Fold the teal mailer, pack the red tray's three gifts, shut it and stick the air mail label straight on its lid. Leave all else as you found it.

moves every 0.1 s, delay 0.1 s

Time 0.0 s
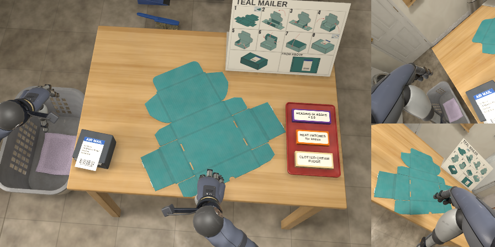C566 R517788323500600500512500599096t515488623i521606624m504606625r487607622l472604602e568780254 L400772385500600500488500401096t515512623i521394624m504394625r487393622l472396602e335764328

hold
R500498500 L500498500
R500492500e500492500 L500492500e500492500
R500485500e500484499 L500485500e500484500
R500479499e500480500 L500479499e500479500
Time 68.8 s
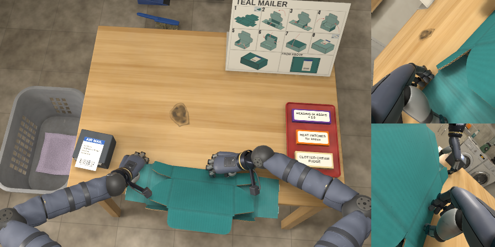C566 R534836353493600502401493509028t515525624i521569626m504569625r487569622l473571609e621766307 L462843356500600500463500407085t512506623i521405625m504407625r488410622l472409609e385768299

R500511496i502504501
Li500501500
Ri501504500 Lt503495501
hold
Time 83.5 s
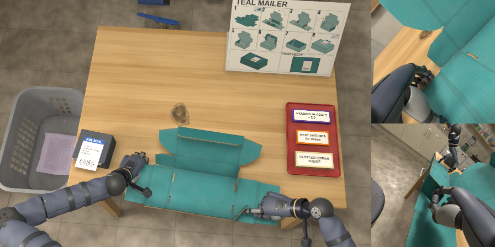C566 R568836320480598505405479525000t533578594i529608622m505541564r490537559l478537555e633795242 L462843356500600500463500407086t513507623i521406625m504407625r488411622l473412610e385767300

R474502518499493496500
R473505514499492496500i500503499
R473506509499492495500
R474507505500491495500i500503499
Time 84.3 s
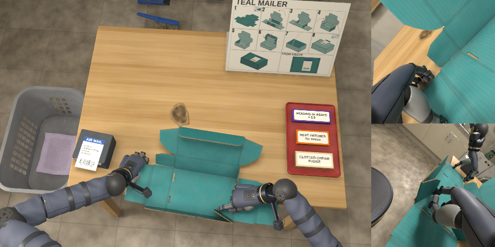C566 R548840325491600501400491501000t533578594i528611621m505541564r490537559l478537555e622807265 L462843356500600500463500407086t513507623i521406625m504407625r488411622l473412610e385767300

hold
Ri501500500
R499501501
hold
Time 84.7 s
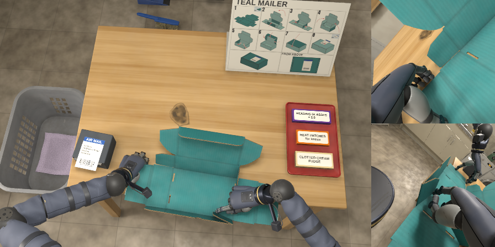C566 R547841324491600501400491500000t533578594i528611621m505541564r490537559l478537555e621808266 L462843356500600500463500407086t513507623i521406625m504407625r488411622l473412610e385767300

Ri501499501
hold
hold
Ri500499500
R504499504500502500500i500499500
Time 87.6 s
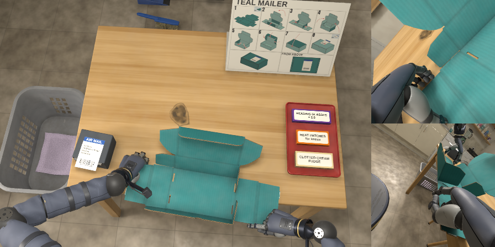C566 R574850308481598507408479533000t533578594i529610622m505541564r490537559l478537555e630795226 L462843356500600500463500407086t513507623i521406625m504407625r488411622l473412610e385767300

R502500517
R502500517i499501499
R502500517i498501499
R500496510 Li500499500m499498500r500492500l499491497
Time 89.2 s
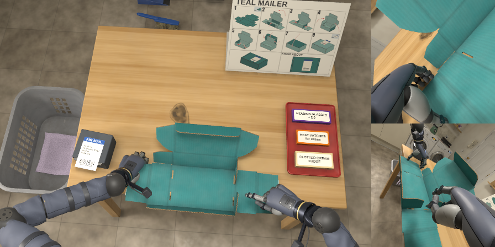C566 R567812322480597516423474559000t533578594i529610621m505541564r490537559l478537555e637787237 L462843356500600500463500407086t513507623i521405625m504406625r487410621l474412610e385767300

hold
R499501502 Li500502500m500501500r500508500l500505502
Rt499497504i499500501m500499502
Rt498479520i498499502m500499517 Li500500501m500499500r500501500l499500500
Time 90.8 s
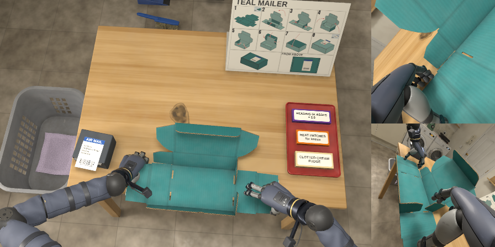C566 R562813325481597513425477563084t515498624i524596625m506598625r490540566l478539559e636790244 L462843356500600500463500407086t513507623i520404625m504406624r488411621l473410609e385767300

R449508524494511494500t500507500i500489500m500488500e451547563
R450511523495511494500t500506500i500494500m500495500e449536557
R456516520496510494500i500496500m500495500
R463527516497510495500t500507500m500498500
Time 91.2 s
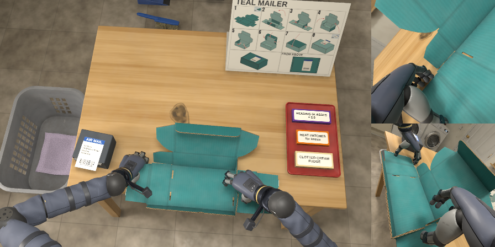C566 R542817335490599506435489575059t515510624i524583625m506584625r490540566l478539559e617810269 L462843356500600500463500407087t513507623i520405625m504407624r488411621l473410609e385767300

R466538516498510496500t499500500i500499500m500499500
R470543514498509497500m500499500
R474541513498508497500t500498500
R483532509499506498500t500499500 L498507498
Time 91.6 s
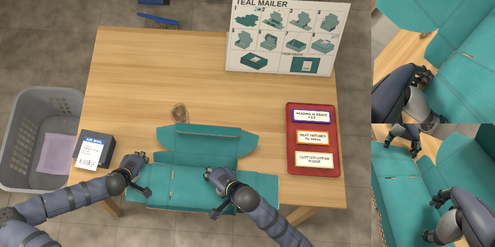C566 R528832341497600503446496584055t515513624i524582625m506583625r490540566l478539559e600819277 L462843356500600500463500407086t513507623i520405625m504406624r488411621l473410609e385767300

R492522504 L498498498
R498516501 L499489500503503498500i501501501m500498501r500492500l500493498
R501514499 L500481501504508497500
R502513498 L500479503503515497500t500501500i500499500
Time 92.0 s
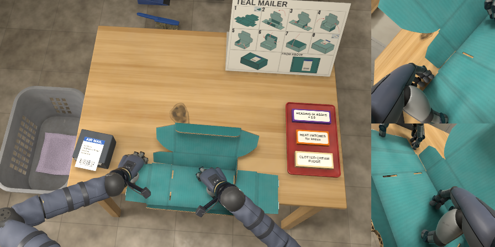C566 R523842344499600502450498587056t515511624i524582625m506582625r490540566l478539559e594822275 L462841356501600501461501408080t515502624i521406625m504406625r487410622l473409608e383766298

R502513499 L501482505503521496500t500501500i500499500
L502483508504524495500
Rt502500501 L502483508504524495500
L501483507503523496500
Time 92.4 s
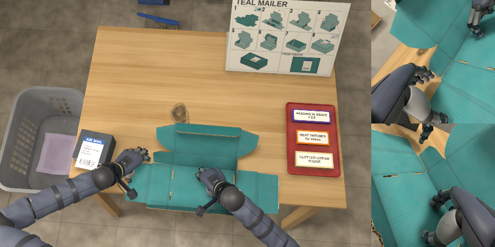C566 R523842344499600501450499587056t514511623i524582625m506582625r490540566l478539559e594822276 L462832358507600505437508423083t515502624i521404626m504404625r487404621l473404606e380760295

L500485507503521496500
Rt502501502 L501486508503521496500
Rm501500500 L501485507503522496500
L502483507504525495500
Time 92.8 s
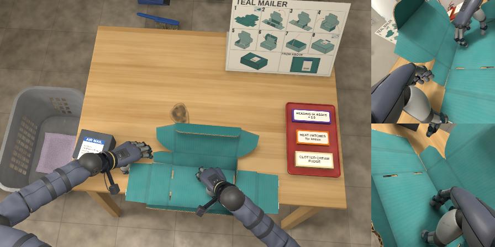C566 R523842344500600501450499587055t514511624i524582625m506582625r490540566l478539559e594822276 L463825361515599506416516448083t515502624i521404626m504404625r487404621l473404606e380755296

Rt502501501 L503482507504526494500
L503484507503523495500
Rm499500500 L502491505502514497500
hold
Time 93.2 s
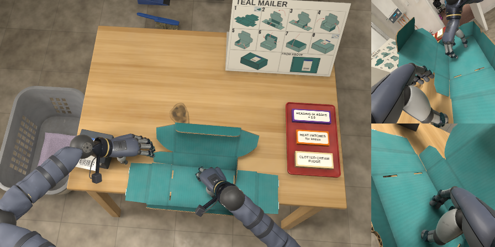C566 R523842344500600501450499587055t515512625i524582625m507582625r490540566l478539559e594822276 L464817363525597504405525481083t515502624i521404626m504404625r487404621l473404606e382759299

Rt502501500
hold
L500501501
hold
L500501502
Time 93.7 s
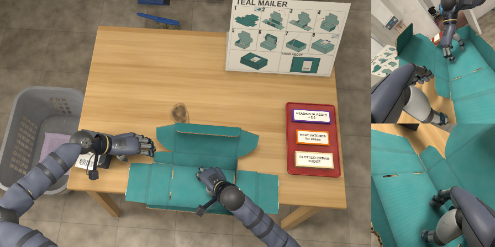C566 R523842344500600501450499587055t515512624i524582625m506582625r490540566l478539559e594822276 L464816363526597504405526486083t515502624i521404626m504404625r487404621l473404606e383759299

hold
Rt503501500
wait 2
Lt501500500
Rt503502501 Lt520494501i501491498m500495500r500499500
Rm501500500 Lt546464495i502473489m500483499r499490499l498497499
Lt556437478i504463480m500461491r497472492l495489494
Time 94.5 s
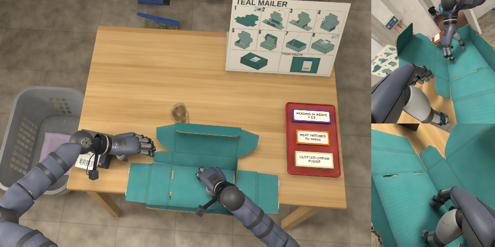C566 R523842344500600501450499587055t515511624i524582625m506582625r490540566l478539559e594822276 L464816363526597504405526486083t519501625i521402625m504403626r487404621l473404606e383759299

Lt536418459i504466478m500453481r496463485l491483489
Lt499424454i503480484m500462479r496467482l490479482
Lt482450468i502491492l492484486
Rm499500500 Lt484477485i501496495l495488488
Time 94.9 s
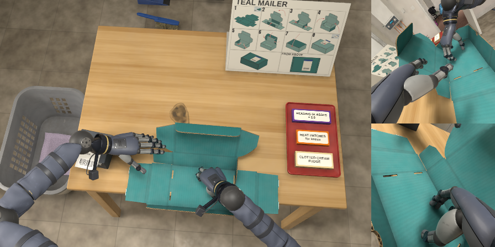C566 R523842344500600501450499587055t515512624i524582625m507582625r490540566l478539559e594822276 L464816363526597504405526485047t575420589i526362603m504355610r484367608l465389598e383759299

Lt491496500i501502502m501511509r500501501l498496495
Lt495508511i502511510m501554523r502529516l501510508
Lt489515516i502525519m501600500r505582509l507551517
Rt503502501 Lt480520516i502522516m501595456r507599467l515579491
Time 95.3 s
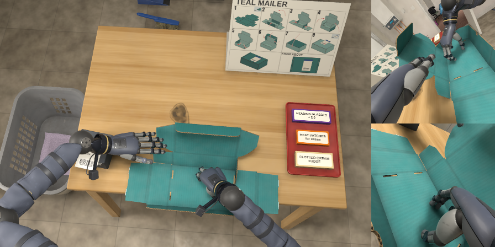C566 R523842344500600501450499587055t515512624i524582625m506582625r490540566l478539559e594822276 L464816363526597504405526485021t557400579i527363603m504365617r483366608l461382591e383759299

Lt479516510m501557439r505569441l516569457
Lt485510504i500509505r503524447l513533452
Lt493503501i500507503m500501485l506504472
Lt499502500m500500495l500500493
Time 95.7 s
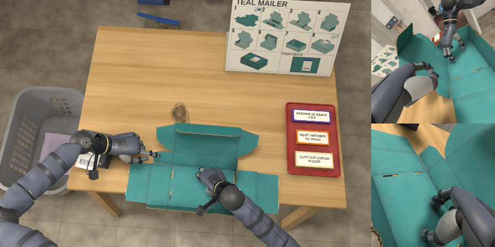C566 R523842344500600501450499587055t515512624i524582625m506582625r490540566l478539559e594822276 L464816363526597504405526485000t534420594i529385619m506460569r490463565l478464565e383759299

L499505505r500500498l500500497
L495522521499498499500t500502500l500500498
L493537535499497499500
L495542537499497499500l500500498
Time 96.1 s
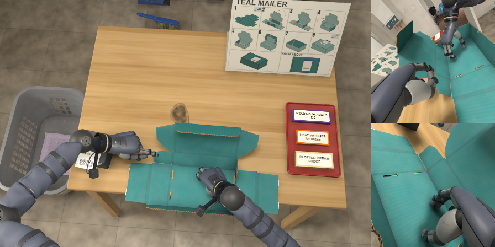C566 R523842344500600501450499587055t515512625i524582625m506582625r490540566l478539559e594822276 L463820367526596504405526484000t533421594i529390621m506460564r490463559l478463556e385762302

L499540529
L504539515501500501500l500499499
L506535503502502502500
L504521496e503506501
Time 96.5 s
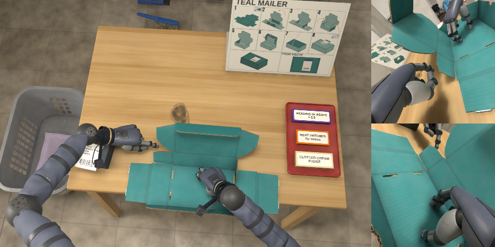C566 R523842344500600501450499587055t515512625i524582625m506582625r490540566l478539559e594822276 L463838379527596504405527482000t533422594i529390622m506460564r490463559l478463555e394772309

L500504490
L496492479
L497488469500499500500
L503489467499496500500
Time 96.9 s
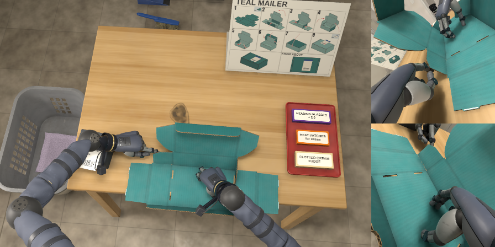C566 R523842344500600500450500587055t515512625i524582625m506582625r490540566l478539559e594822276 L463841373526597505405526484000t533422594i529390621m506460564r490463559l478462555e391772307

L511493469499492500500
L519497472500488500500e487484486
L521500475500486500500i500499499
L517501483499489501500i501498499
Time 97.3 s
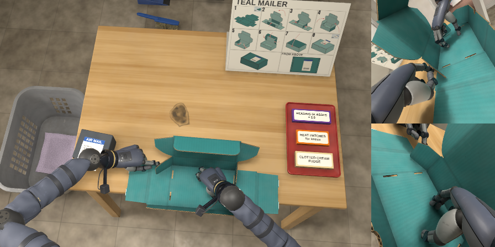C566 R523842344500600501450499587055t515512625i524582625m506582625r490540566l478539559e594822276 L466838359524597508407526473000t533422594i528391622m506460564r490463559l478462555e383766298

Rt503502500 L512501491499493501500
L509502495499494501500
L508502495499494501500e503488508
L508502494499494501500e503493506
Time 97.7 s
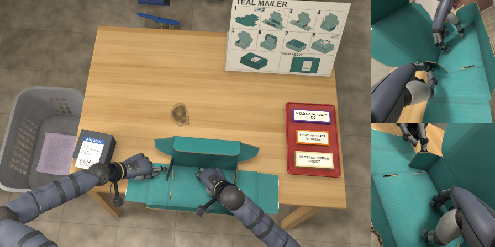C566 R523842344500600501450499587055t515512624i524582625m506582625r490540566l478539559e594822276 L472838354522597510412524460000t533422594i528391621m506460564r490463559l478462555e383760300

L509502493499494501500i501498499e502499503
Rm501500500 L512502493498493502500e501511499
Rt503502501 L517502492498490503500e502527495
L520503492498486504500e504536494
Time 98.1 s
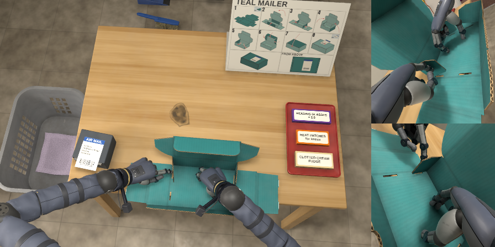C566 R523842344500600501450499587055t515512624i524582625m506582625r490540566l478539559e594822276 L476838350519598511415522451000t533422594i529390621m506460564r490463559l478462555e384760301

L521503495497484504500i501499500e510534501
L523502500495483506500e518528513
L524501504493483507500
L524502509491482508500
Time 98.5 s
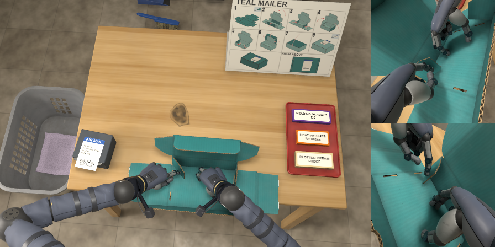C566 R523842344500600501450499587055t515512624i524582625m507582625r490540566l478539559e594822276 L485839347510599509427513433000t533422594i529390621m506460564r490463559l478462555e388774302

L519503509492485507500
L510502506496492504500
hold
Li499500500
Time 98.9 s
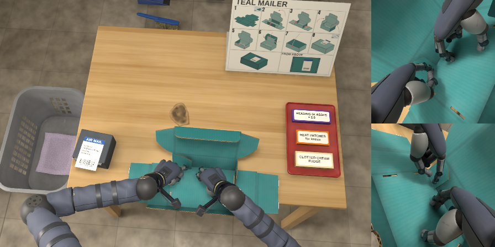C566 R523842344500600501450499587055t516512624i524582625m507582625r490540566l478539559e594822276 L492840349500600500442500418000t533422594i530389621m506460564r490463559l478462555e400780311

hold
hold
Li499500500
hold
L495501500501503498500
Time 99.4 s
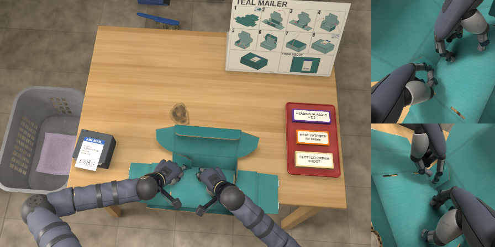C566 R523842344500600501450499587055t515512624i524582625m507582625r490540566l478539559e594822276 L492840349500600500442500418000t533422594i529390621m506460564r490463559l478462555e400780311

L484501495506512495500
L474501493509520492500
L469501497509523491500
L472501504507520492500
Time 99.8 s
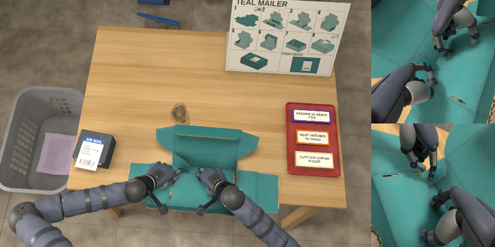C566 R523842344500600501450499587055t515512624i524582625m507582625r490540566l478539559e594822276 L486840347507599507430510429000t533422594i528390621m506460564r490463559l478462555e390776303

L482500507503513495500
L489499507501508497500
L492500506500506498500
L492501506500505499500e501482508
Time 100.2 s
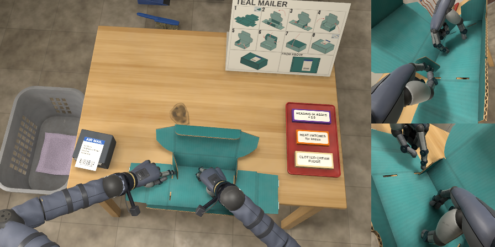C566 R523842344500600501450499587055t515512624i524582625m507582625r490540566l478539559e594822276 L478840349518598511417521448000t533422594i528390621m506460564r490463559l478462555e384767298

L494501504500507499500e503479511
L494500504500507498500e504475512
L490500508501505499500e502480507
L486502507501505501500e498498497
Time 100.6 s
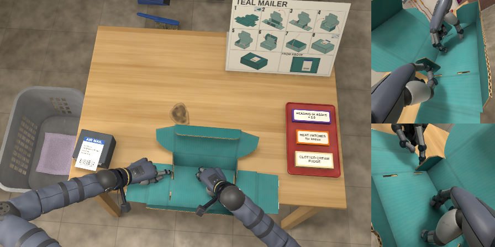C566 R523842344500600501450499587055t515512624i524582625m507582625r490540566l478539559e594822276 L475839351521597510413523456000t533422594i528390621m506460564r490463559l478462555e385757302

L488501503500507499500e493510488
L490500502500508498500
L488500499501508498500
L477503482501510499500
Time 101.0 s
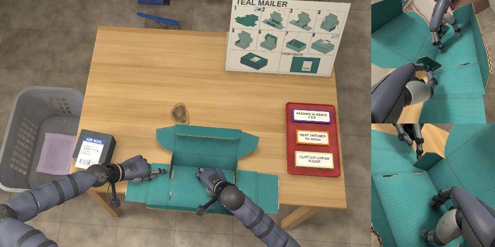C566 R523842344500600501450499587055t515512624i524582625m507582625r490540566l478539559e594822276 L469839353523597509410525464000t533422594i528390621m506460564r490463559l478462555e383759299

L466505464500513500500
L463506457500513501500
L466507458500513501500
L477507460500512501500
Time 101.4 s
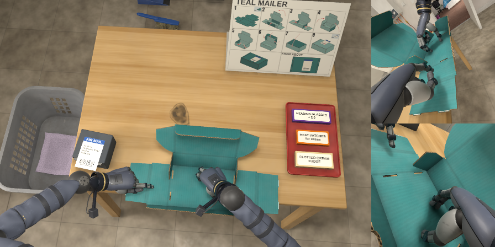C566 R523842344500600501450499587055t515512624i524582625m507582625r490540566l478539559e594822276 L456841340525597506405525480000t533422594i528390621m506460564r490463559l478462555e376762284

L492506462500511502500
L513504467499510503500
L527501474498508503500
L522499489498505502500
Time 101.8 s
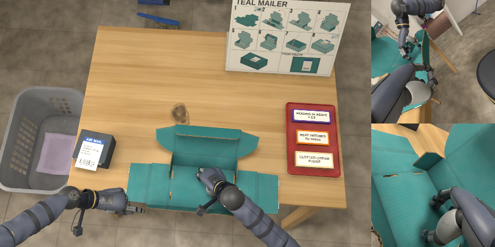C566 R523842344500600501450499587055t515512624i524582625m507582625r490540566l478539559e594822276 L452843322523597502403523497000t533422594i528390621m506460564r490463559l478462555e373759276

L508498502e502500508
L501496511e502498508
L501494517
L502491525
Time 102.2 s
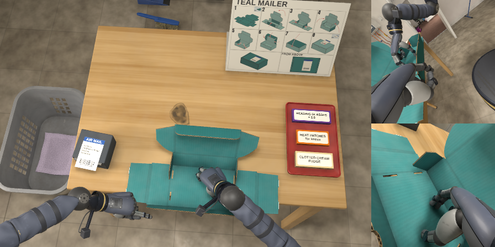C566 R523842344500600501450499587055t515512624i524582625m507582625r490540566l478539559e594822276 L458842321521598500402521501000t533422594i528390621m506460564r490463559l478462555e374760279

L503488531
L508489531
L514492527
L520495522
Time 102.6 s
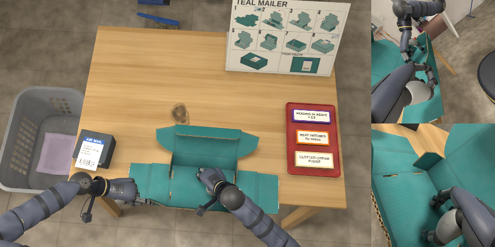C566 R523842344500600501450499587055t515512624i524582625m507582625r490540566l478539559e594822276 L460837332521598500402521501000t533422594i529390621m506460564r490463559l478462555e376761286

L524498518i500499500e513502526
L527500515500502502500
L528502512500506504500
L529505508501508505500i500499499
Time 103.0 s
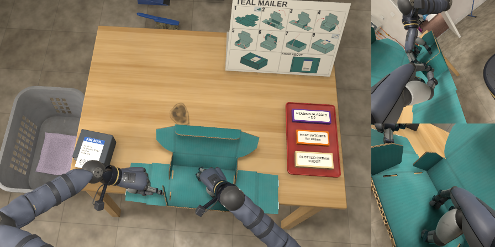C566 R523842344500600501450499587055t515512624i524582625m507582625r490540566l478539559e594822276 L469836340520598499402520502000t533422594i529391622m506460564r490463559l478462555e382762297

L528506505501508505500i500498499
L525507501500509505500
L523508496500509504500
L519509491501509503500e516501517
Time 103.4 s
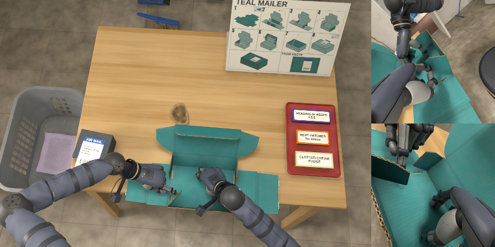C566 R523842344500600501450499587055t515512624i524582625m507582625r490540566l478539559e594822276 L481838342513599498402513515000t533422594i529390622m506460564r490463559l478462555e391764309

L515509489501508503500i500499499
L508506493500505502500
L502502498500502500500
hold
